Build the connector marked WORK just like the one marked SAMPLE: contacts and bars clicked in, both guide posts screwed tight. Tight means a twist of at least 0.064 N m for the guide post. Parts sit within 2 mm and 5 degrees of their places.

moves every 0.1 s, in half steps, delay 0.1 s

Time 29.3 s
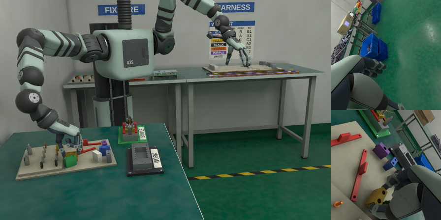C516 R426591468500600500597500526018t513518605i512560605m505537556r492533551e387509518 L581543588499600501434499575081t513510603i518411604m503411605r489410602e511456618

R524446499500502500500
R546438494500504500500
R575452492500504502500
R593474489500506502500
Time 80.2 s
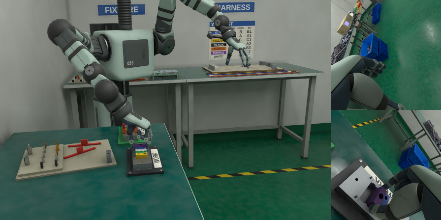C516 R480589472497600499599503510019t512517605i513560605m506537555r492535549e416502512 L581543588499600501434499575081t513510603i518411604m503411605r489410602e510457619

R500506504
hold
hold
Rt501505499i500496499
Rt500501500i500499500
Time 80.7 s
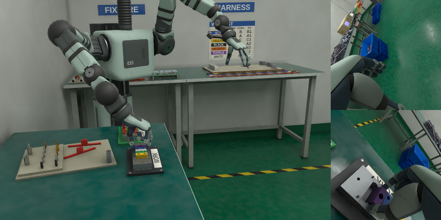C516 R480590473498600499599502510019t512517605i513560605m506537555r492535549e416503512 L581542588499600501434499575081t513510603i518411604m503411605r489410602e510457619

Rt500499500i500501500
hold
Rt500499500i500501500
Rt500499500i500502500
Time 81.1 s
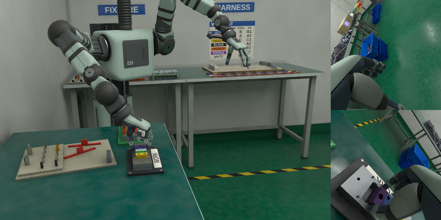C516 R480590473498600499599502510021t512516605i513560605m506537555r492535549e416503512 L581543588499600501434499575081t513510603i518411604m503411605r489410602e510457619

Rt500496500i500505500
hold
Ri500505501
Rt500499500i500505501
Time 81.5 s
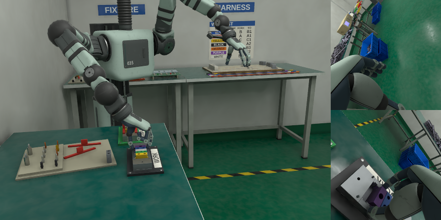C516 R480590472498600499599503510026t512512605i513564605m506537555r492535549e416503512 L581542588499600501434499575081t513510603i518411604m503411605r489410602e510457619

hold
hold
Ri500500499m500500502r500500502
hold
Ri500499500
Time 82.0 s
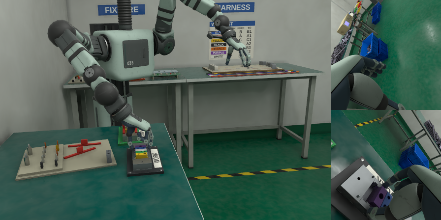C516 R480590472497600499599503510028t512512605i513566605m506537556r492535551e416503512 L581543588499600501434499575081t513510603i518411604m503411605r489410602e510457619

R500496502
R500492502
R500486502i500499500
R500480504m500499503r500499502
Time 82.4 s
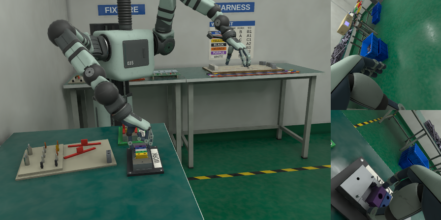C516 R480589472498600499599503510027t512512605i513566605m506537557r492535551e416502512 L581543588499600501434499575081t513510603i518411604m503411605r489410602e510457619

R496476504500506500500m500499504r500499503
R484478499500522500500i500501500m500500504r500499503
R472482495500540500500r500500502
R464488492500556498500m500500502
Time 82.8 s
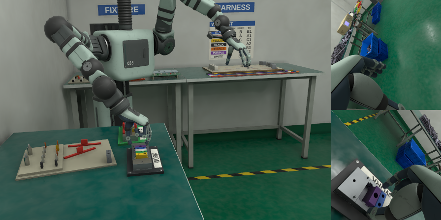C516 R478585472497600499600503499027t512512605i513566605m506536561r492534554e413499513 L581543588499600501434499575081t513510603i518411604m503411605r489410602e510457619

R462492492500566498500r500500501e443496511
R462496492500570500500e451500509
R462496492500570500500
R464496492498568500500
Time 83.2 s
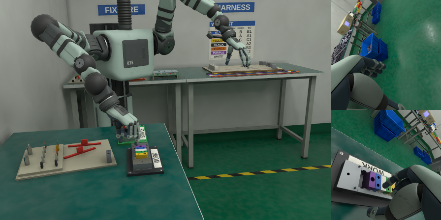C516 R470584470499600501588502453027t512512605i513566605m506536562r492534555e402498515 L581542588500600501434499575081t513510603i518411604m503411605r489410602e510457619

R462498492498568500500
R462498492498570500500
R462502492500570500500
R464504492498570500500
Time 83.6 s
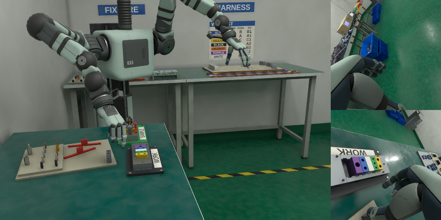C516 R462584468499600500555501416027t512512605i513566605m506536562r492534555e397497517 L581543588499600501434499575081t513510603i518411604m503411605r489410602e511457618

R468508494498562500500
R476512497500540500500
R486512499500520502500
R492506500500508502500
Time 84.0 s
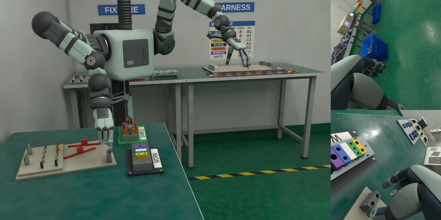C516 R456587466500600500521500402027t512512605i513566605m506536562r492534555e402496516 L581543588499600501434499575081t513510603i518411604m503411605r489410602e511457618

hold
hold
R500508504
R500518502
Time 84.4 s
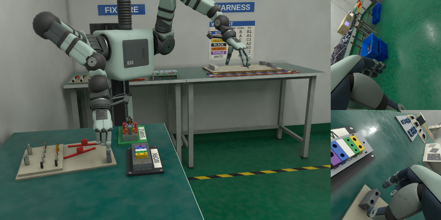C516 R456587466499600500519500402027t512512605i513566605m506536562r492534555e403496516 L581542588499600501434499575081t513510603i518411604m503411605r489410602e511457619

R500520502
R500514502
R502506502
hold
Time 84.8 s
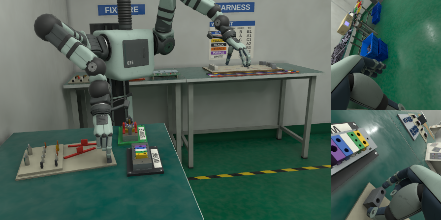C516 R456591466499600500519500402027t512512605i513566605m506536562r492534555e404498515 L581543588499600501434499575081t513510603i518411604m503411605r489410602e511457619

R500498504
Rt501502500i500499500
Rt501505500i500495500
R500498502
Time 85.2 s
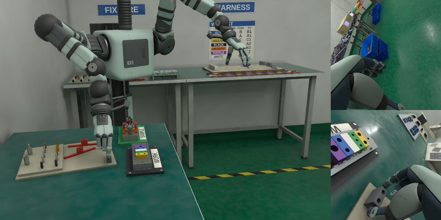C516 R456591466499600500519500402026t512512605i513566605m506536562r492534555e405498515 L581542588499600501434499575081t513510603i518411604m503411605r489410602e511457619

Rt500505500i500495500
Rt500505500i500496500
Rt500505500i500496500
Rt500503499
Rt500506499i500494499m500500498r500500498
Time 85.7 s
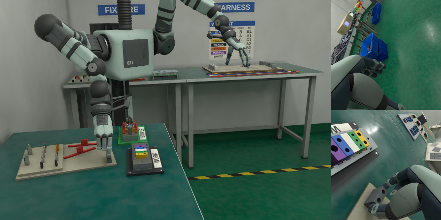C516 R456591466499600500519500402019t513517605i513561606m506536562r492534555e405498515 L581542588499600501434499575081t513510603i518411604m503411605r489410602e511457619

Rm500500497
Rt500507499i501492499r500500497
Rm500500497
Rm500500497r500500498
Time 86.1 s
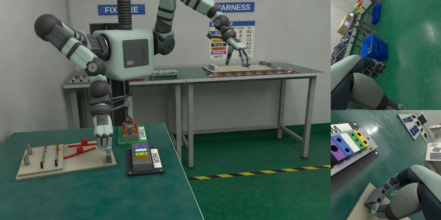C516 R456591466499600500519500402018t513518605i513560606m506536560r492534553e405498515 L581543588499600501434499575081t513510603i518411604m503411605r489410602e511457619

Rr500500498
R500496502
R506482504m500501498r500501498
R514468509500494498500e492492506
